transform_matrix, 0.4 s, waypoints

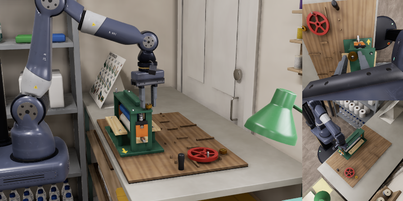R 464 -59 1079, 0 -1 -100, -98 -22 0, 33. Base. Camera 111 -1284 1415, 28 93 -25, 96 -29 -1
matrix: 0.217 -0.976 0.004 0.464 -0.976 -0.217 -0.005 -0.059 0.006 -0.003 -1.000 1.079; gripper: 0.033
base: 0.000 0.000 0.000

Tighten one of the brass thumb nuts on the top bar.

matrix: 0.902 -0.431 0.002 0.464 -0.431 -0.902 -0.005 -0.059 0.004 0.003 -1.000 1.078
